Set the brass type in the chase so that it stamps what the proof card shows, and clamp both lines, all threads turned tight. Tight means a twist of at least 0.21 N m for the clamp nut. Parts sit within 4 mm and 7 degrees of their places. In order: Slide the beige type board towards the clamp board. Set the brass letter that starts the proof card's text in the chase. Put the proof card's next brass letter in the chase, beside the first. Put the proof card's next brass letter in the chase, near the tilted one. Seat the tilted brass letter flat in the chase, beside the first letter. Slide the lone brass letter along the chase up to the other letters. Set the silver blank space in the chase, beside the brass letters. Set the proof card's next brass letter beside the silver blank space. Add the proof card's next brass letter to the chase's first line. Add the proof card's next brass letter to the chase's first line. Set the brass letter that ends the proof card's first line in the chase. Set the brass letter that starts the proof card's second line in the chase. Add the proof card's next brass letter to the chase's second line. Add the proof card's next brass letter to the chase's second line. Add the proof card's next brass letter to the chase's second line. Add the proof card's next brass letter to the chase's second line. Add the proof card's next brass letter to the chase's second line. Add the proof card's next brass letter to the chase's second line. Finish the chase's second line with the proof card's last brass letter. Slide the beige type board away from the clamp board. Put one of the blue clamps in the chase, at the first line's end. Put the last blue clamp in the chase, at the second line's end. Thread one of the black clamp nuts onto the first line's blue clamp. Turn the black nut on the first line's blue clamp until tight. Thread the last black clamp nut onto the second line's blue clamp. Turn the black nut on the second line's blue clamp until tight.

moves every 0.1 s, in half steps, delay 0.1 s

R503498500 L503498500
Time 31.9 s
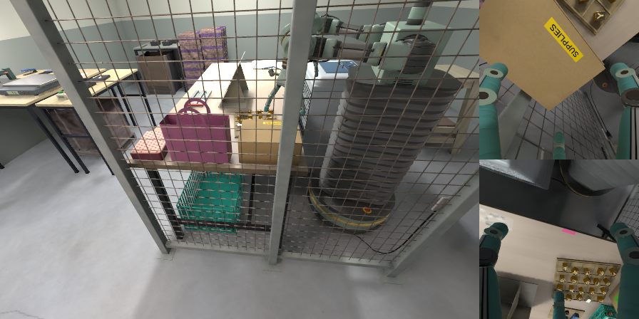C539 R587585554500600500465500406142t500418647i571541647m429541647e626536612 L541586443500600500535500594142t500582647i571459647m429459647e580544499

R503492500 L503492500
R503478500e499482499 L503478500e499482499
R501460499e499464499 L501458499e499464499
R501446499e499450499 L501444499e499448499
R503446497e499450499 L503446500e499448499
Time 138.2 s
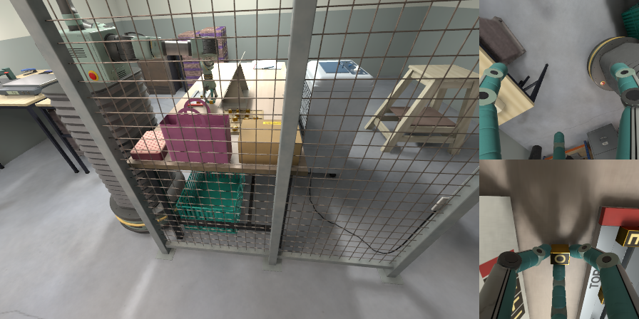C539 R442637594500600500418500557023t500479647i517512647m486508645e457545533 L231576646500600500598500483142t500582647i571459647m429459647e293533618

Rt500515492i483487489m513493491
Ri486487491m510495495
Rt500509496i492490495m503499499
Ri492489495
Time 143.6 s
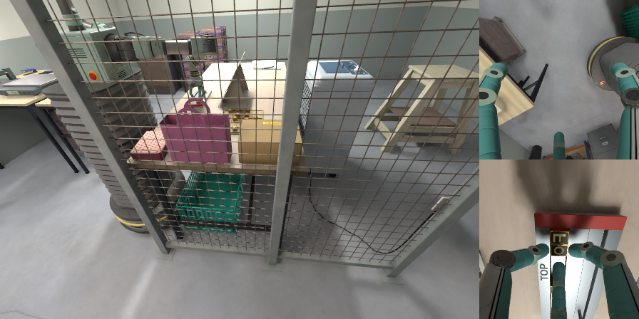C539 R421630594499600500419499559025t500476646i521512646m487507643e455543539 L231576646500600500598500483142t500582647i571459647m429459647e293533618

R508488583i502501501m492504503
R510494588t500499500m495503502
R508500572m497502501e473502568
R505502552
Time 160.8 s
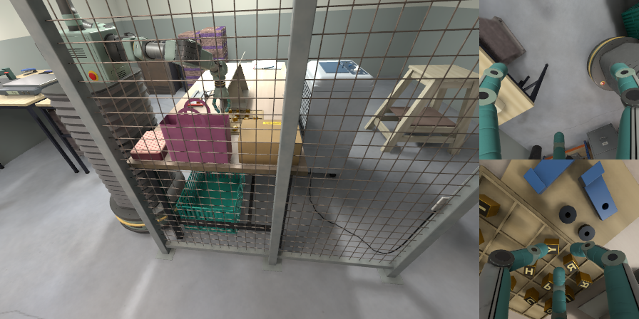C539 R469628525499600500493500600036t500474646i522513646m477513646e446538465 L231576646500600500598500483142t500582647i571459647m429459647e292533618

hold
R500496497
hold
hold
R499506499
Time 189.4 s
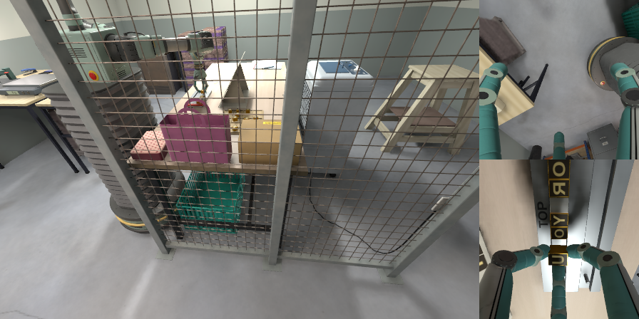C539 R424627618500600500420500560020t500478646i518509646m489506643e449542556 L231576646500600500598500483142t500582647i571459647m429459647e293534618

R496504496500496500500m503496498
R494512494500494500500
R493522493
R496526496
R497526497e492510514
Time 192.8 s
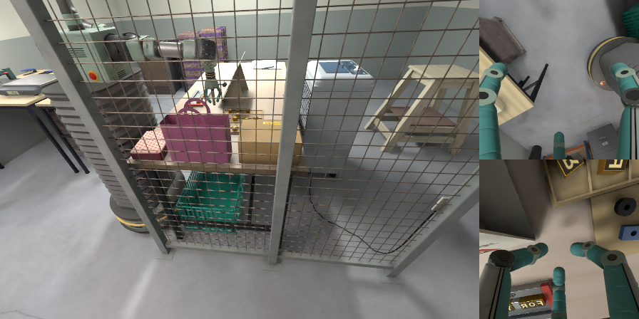C539 R456626558500600501431500428036t500474647i523513647m478513646e456542491 L231576646500600500598500483142t500582647i571459647m429459647e292534618

R622504429499412499500
R595504453499432499500
R562502471500456497500
R529500487501478499500
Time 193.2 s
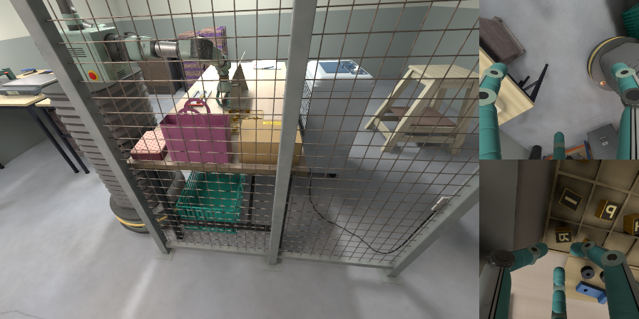C539 R474628548499600500467500406036t500474647i523513647m478513646e455539487 L231576646500600500598500483142t500582647i571459647m429459647e292534618

R511496494501490499500
hold
R497496497
hold
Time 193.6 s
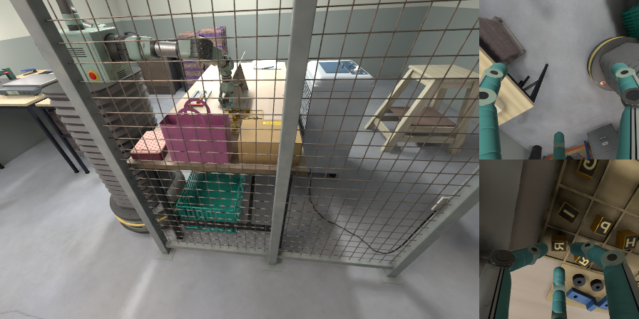C539 R475628548500600500471500404036t500474647i523513647m478513646e455539486 L231576646500600500598500483142t500582647i571459647m429459647e292534618

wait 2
R497506500500504500500
R499516501500506500500
R500528500500506500500
R500534500
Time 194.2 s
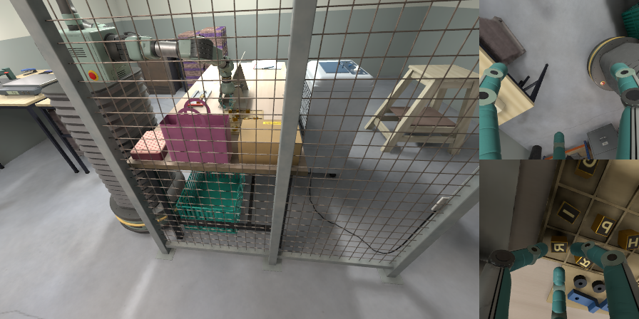C539 R475630548500600500469500405036t500474647i523513647m478513646e456539488 L231576646500600500598500483142t500582647i571459647m429459647e292534618

R499530499
R497522497
R497510497
hold
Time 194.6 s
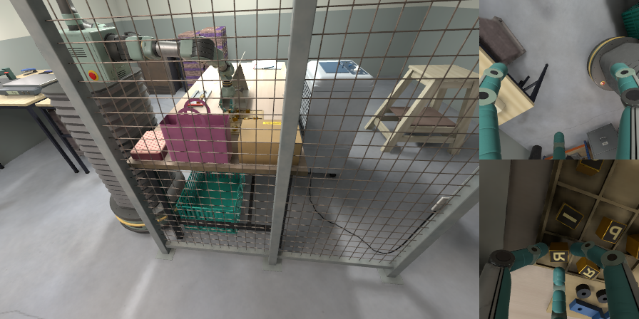C539 R476635548500600500468500405036t500474647i523513647m478513646e456540490 L231576646500600500598500483142t500582647i571459647m429459647e292534618

hold
Rt500504500i496498500m503498500
Rt500512500i489494500m510494500
Rt500512500
Rt500502499i496497498m502499499
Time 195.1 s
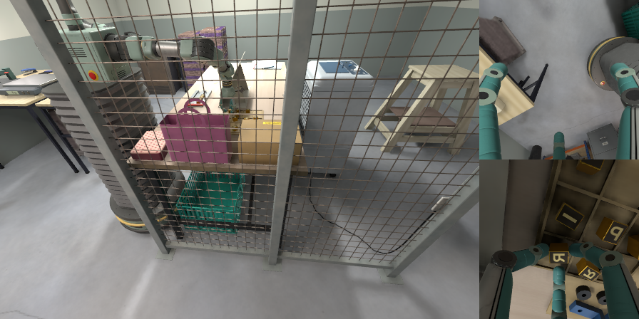C539 R476635548500600500468500405026t500479648i519512648m483510647e456540490 L231576646500600500598500483142t500582647i571459647m429459647e292534618

Rt500506495i489491492m506497495
Rt500512492i482486487m512493491
Rt500515492i483486488m513492491
Ri486486490m510495494
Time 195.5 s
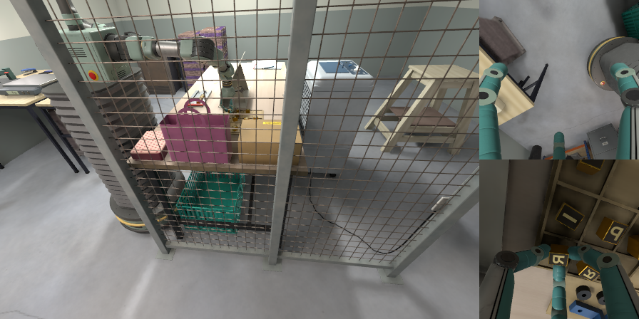C539 R476635548500600500468500405020t500479646i515512646m488506643e456540490 L231576646500600500598500483142t500582647i571459647m429459647e292534618

Rt500510495i492489494m503499498
Ri493488494m503499499
hold
hold
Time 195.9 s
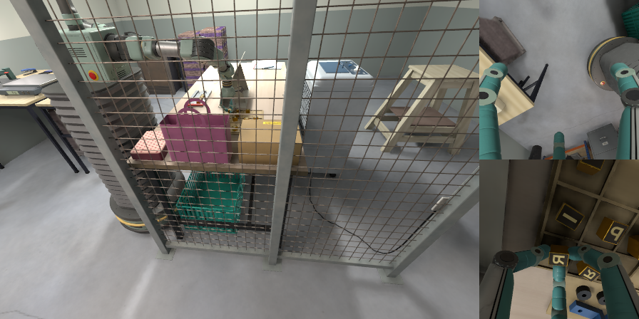C539 R475635548500600500468500405020t500479646i516512646m488507643e456540490 L231576646500600500598500483142t500582647i571459647m429459647e292534618

R499488499
R497476500
R497458500i492487494
R493446499500504500500
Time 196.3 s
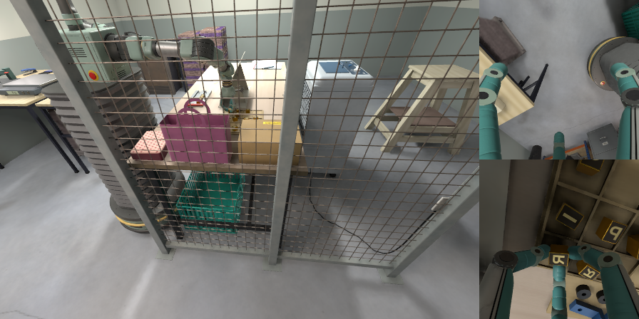C539 R475634548500600500468500405020t500479646i516512646m489507643e456540489 L231576646500600500598500483142t500582647i571459647m429459647e292534618

R476446502500514500500e494500480
R451456508499528499500t500512495i490486493m504497498e496502487
R416474524499548499500t500514494i488485492m506496497e500508503
R387486541500566500500t500516493i486484490m507495496
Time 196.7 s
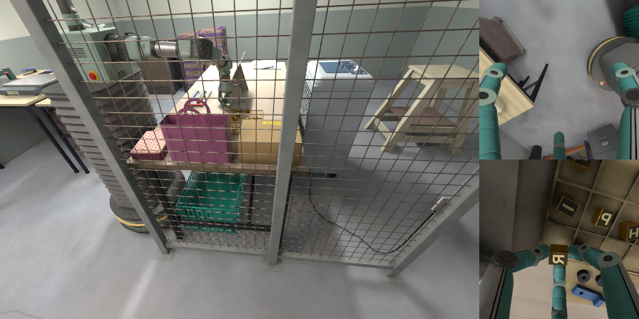C539 R471626549500600500459500409020t500478646i517511646m489507643e455539485 L231576646500600500598500483142t500582647i571459647m429459647e292534618

R375494566500578500500
R378496585500584500500i486483490
R394496606499588501500
R409496620500588500500
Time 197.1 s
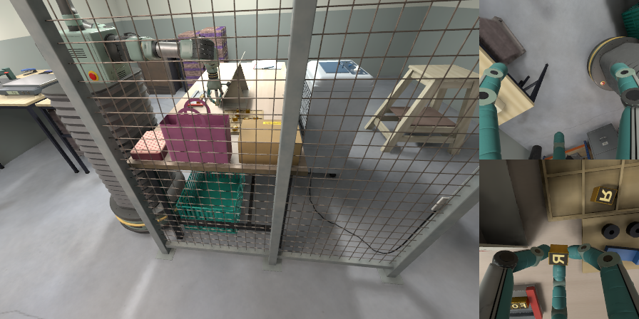C539 R451625560501600500424500435019t500479646i517510646m490506642e458541497 L231576646500600500598500483142t500582647i571459647m429459647e292534618

R427496633500588500500
R440496640500588500500e502504661
R451496645501588501500e491502659
R457496648503588500500i486483490m505495497e480504656
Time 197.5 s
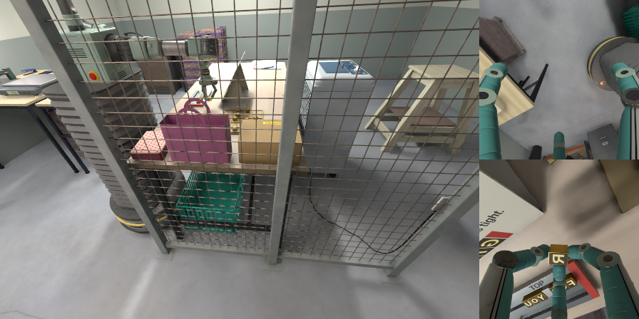C539 R440625579500600499403500474019t500479646i517510646m490506642e459542516 L231576646500600500598500483142t500582647i571459647m429459647e292534618

R458496649501588499500e468510653
R457500645500588500500e458514649
R453502635500582500500e451522637
R451506620501574499500e448524620
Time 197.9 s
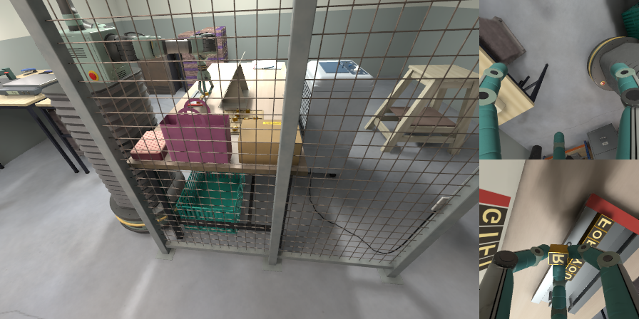C539 R433625605500600499403500525019t500478646i517510646m490506642e455543542 L231576646500600500598500483142t500582647i571459647m429459647e292534618

R457506587501556499500t500516492i487482489m504496497e457518587
R470504551501536499500e470514557
R485500521
R493496507503506500500
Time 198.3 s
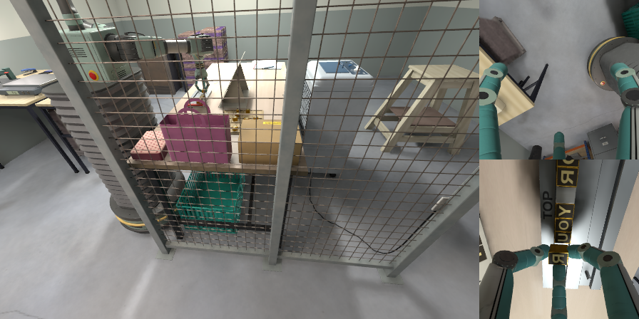C539 R425627622500600499419500559019t500478646i517510646m490506642e447546559 L231576646500600499598500483142t500582647i571459647m429459647e293534618

hold
hold
hold
R496504499500496500500m503496498
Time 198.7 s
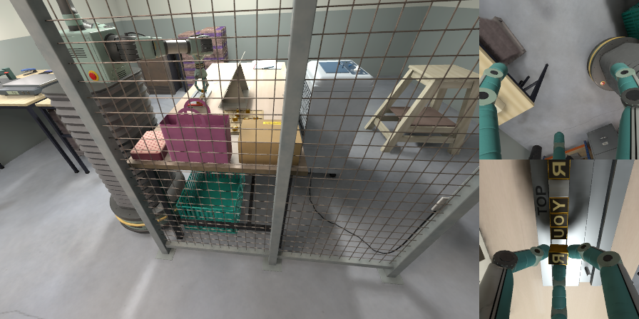C539 R425627623500600500420500560019t500478646i517510646m490506642e447546559 L231576646500600500598500483142t500582647i571459647m429459647e293534618

R494512497500492500500
R493520496
R496526496
R497524497
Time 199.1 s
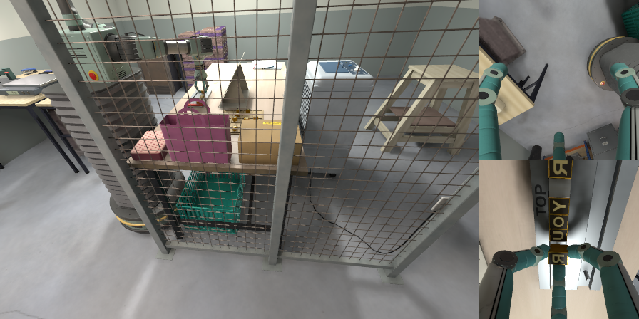C539 R424630623500600500418500558020t500478646i517510646m490506642e447547559 L231576646500600500598500483142t500582647i571459647m429459647e293534618

R499520499
R497512497i487482489m502497498
R497506497
R496502493
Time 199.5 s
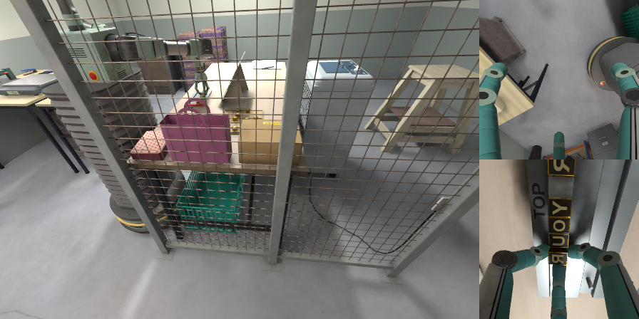C539 R424634623500600500418500558020t500478646i517509645m489505642e446550560 L231576646500600500598500483142t500582647i571459647m429459647e293534618

R494500492t500513494i489490493m502498499
R496498493t500504498i497495498m501499500
Rt500499500i501500500m499500500
Rt500498500i502500500m499501500
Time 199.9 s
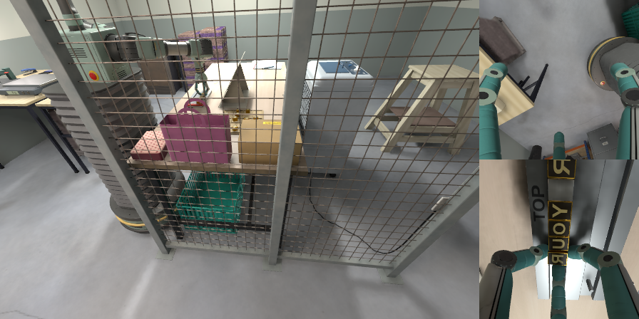C539 R424634622500600500418500557022t500476646i517510645m488505643e446550559 L231576646500600500598500483142t500582647i571459647m429459647e293534618

Rt500498500i502501500m498501500
Ri502500500
hold
hold
R499490499
